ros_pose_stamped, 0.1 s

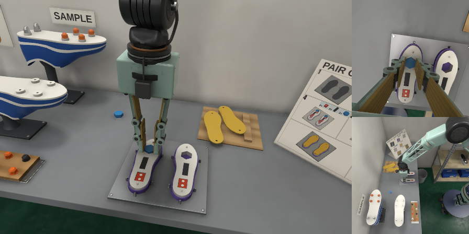R 899 -160 48, 0 0 -100, -1 -100 0, 26. Camera 444 -264 453, 82 7 -56, 13 -99 7
pose: {position: {x: 0.8987, y: -0.1598, z: 0.0481}, orientation: {x: 1.000, y: -0.005, z: 0.000, w: 0.001}}
gripper: {position: 0.0265}

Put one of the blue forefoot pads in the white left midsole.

gripper: {position: 0.0388}
